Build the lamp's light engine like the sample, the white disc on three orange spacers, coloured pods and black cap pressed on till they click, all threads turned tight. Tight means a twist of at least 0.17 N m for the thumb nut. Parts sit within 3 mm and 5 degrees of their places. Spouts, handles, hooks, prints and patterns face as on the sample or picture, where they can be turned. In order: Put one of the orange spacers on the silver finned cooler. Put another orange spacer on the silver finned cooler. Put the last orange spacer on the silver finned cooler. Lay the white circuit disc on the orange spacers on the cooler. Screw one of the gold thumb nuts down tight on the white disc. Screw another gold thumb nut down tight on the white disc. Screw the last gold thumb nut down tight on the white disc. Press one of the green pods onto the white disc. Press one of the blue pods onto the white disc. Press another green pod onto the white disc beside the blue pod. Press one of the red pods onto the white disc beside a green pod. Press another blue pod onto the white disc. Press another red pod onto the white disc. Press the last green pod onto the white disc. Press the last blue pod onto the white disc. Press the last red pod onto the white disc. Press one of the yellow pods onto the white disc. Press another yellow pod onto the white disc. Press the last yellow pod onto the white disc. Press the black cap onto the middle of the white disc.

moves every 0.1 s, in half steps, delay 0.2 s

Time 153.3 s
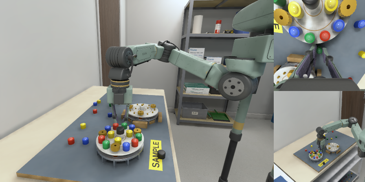C516 R488567370500600500400500500017e538503446

R551430536500504500500e553464531
R569434553502506499500e571470547
R579452561502506499500
R586470565501508497500
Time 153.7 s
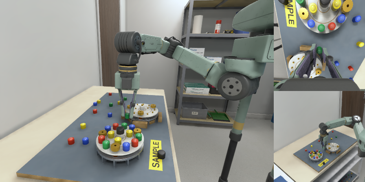C516 R498554377499600500400499502017e548497453

R590482565499508498500
R584498561499506498500
R572512554501506497500
R545522533e544522526
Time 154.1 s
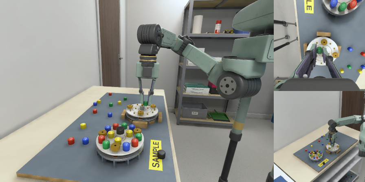C516 R516549391498600500400498508017e569496465

R520526515
R506524504
R501514502
R500506500
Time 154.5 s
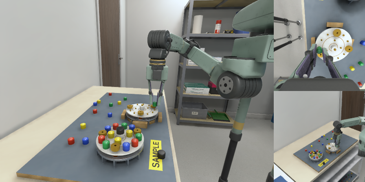C516 R522554396500600500400500509017e575500468

hold
hold
hold
R500506500
R500514500
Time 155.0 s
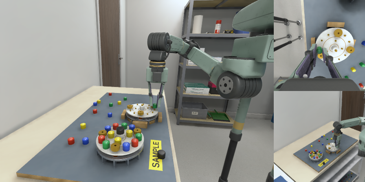C516 R522555396500600500400500509017e575500468

R500516500
R500514500
R500514500
R500516500
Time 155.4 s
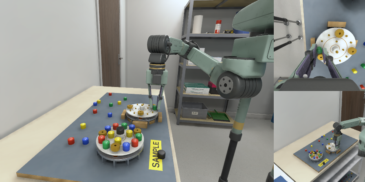C516 R522558396500600500400500509017e575501469

R500522500
R500526500
R500528500
hold
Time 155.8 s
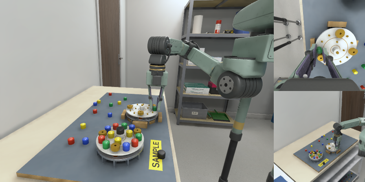C516 R522558396499600500400499509017e575501469

hold
R500520500
R500512500
R500504500
R500500500
R500498500
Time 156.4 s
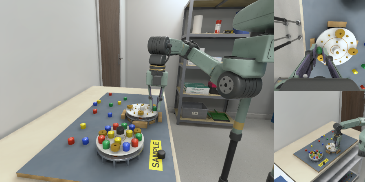C516 R522558396499600500400499509017e575501469

hold
hold
R500498500500500500511
hold
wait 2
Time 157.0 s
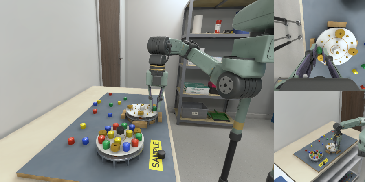C516 R522558396499600500400499509019e575501469

hold
hold
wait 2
R500482500
R494462501
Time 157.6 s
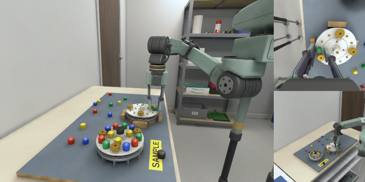C516 R522558396499600500400499509028e575501469

R472452501500492500500
R447454504499484498500e460496483
R417470506499476498500e441506480
R398490506500472500500e430514476
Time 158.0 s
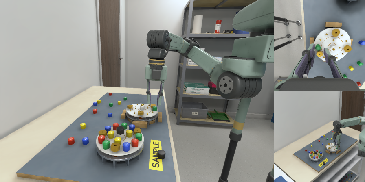C516 R518550396499600500400499505028e572498467

R393510506501470502500e427520473
R391524507501468502500e429526472
R395534509501470502500e435530472
R397542509501472502500e436534469
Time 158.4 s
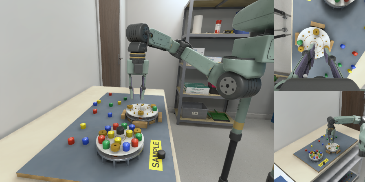C516 R497549397501600500401501485028e556502461

R411546507501476502500
R428548506502480504500
R456542504502488504500
R481532502501494502500
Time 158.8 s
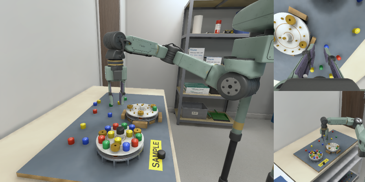C516 R476557399501600500406501466028e544509455

R496522500
R499514498
R500506500
R500502500
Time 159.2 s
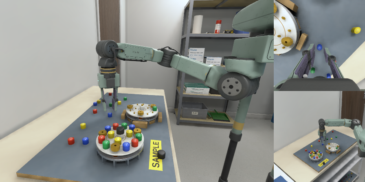C516 R472563399500600500408500462028e543512454

hold
hold
R500512500
R501524502
R501524502
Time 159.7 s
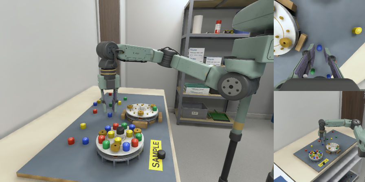C516 R472564399500600500408500462028e543512454

R500518500
hold
hold
hold
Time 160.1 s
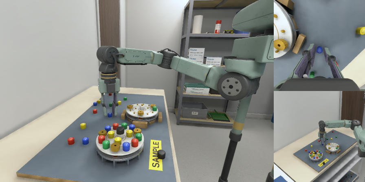C516 R472569399500600500408500462028e543514455

R500500500500500500472
hold
hold
hold
hold
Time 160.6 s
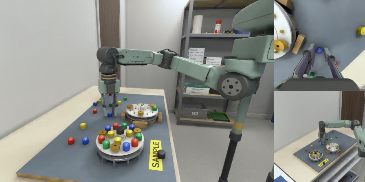C516 R472569399500600500408500462020e543514455

hold
hold
hold
hold
